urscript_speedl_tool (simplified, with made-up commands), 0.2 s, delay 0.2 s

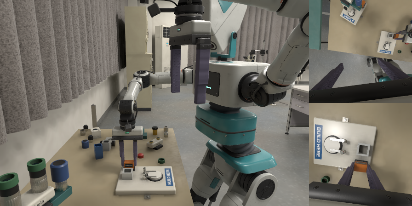R -115 488 877, 1 100 0, -100 1 -1, 43. L 80 104 539, 0 100 0, -31 0 95, 128. Base. Camera 1284, 0 24 97, 100 0 0

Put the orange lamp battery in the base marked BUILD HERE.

right: speedl(in_tool([-0.001, 0.000, 0.017, 0.00, 0.00, 0.00]), a=5)
right: rq_move(189)
left: speedl(in_tool([0.000, 0.000, 0.000, 0.00, 0.00, 0.00]), a=5)
left: rq_move(0)
set_base([0.000, 0.000, 0.00])
